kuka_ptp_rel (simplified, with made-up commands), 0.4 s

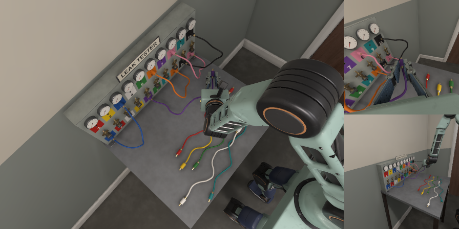R joints -4 40 0 127 62 -58 -12, 548 -180 175, 54 -72 -43, -80 -60 0, 13. Torso joints 405. Base. Camera 319 224 938, 30 -21 -93, -75 -65 -10

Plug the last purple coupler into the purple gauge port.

PTP_REL {A1 6.85, A2 -10.43, A3 -1.26, A4 8.28, A5 -33.15, A6 6.75, A7 5.25}
GRIP(0.0)
